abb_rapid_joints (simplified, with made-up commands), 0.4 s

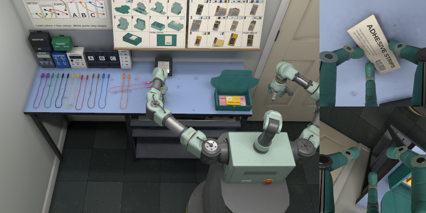R joints 86 41 -73 99 139 -137 17, 509 -241 925, 0 -7 -100, -2 100 -7, 52, tips 0 -34 147, 29 17 147, -29 17 147. L joints 87 51 -95 63 -118 99 74, 572 456 815, 0 0 -100, -4 100 0, 41, tips 0 38 146, 16 -16 143, -18 -17 143. Torso joints 283. Base. Camera -610 436 2421, 57 1 -82, 0 -100 -1
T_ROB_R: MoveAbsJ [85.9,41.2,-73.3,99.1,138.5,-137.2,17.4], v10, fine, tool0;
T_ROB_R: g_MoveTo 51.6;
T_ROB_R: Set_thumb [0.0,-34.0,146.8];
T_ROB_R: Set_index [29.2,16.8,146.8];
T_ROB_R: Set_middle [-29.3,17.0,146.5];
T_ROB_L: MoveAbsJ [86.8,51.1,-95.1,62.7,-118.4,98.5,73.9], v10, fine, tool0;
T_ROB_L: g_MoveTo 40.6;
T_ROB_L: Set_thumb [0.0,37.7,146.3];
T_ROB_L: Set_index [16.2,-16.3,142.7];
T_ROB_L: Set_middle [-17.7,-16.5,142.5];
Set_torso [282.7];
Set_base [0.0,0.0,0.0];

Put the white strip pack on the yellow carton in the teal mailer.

T_ROB_R: MoveAbsJ [85.9,41.1,-73.3,99.0,138.5,-137.3,17.4], v10, fine, tool0;
T_ROB_R: g_MoveTo 52.0;
T_ROB_R: Set_thumb [0.0,-33.9,146.8];
T_ROB_R: Set_index [29.1,16.6,146.8];
T_ROB_R: Set_middle [-30.0,17.6,147.2];
T_ROB_L: MoveAbsJ [87.5,51.1,-95.3,62.8,-118.5,99.3,73.7], v10, fine, tool0;
T_ROB_L: g_MoveTo 25.1;
T_ROB_L: Set_thumb [0.0,19.4,141.4];
T_ROB_L: Set_index [11.2,-4.2,139.1];
T_ROB_L: Set_middle [-13.9,-6.6,140.5];
Set_base [-0.1,-0.2,0.0];
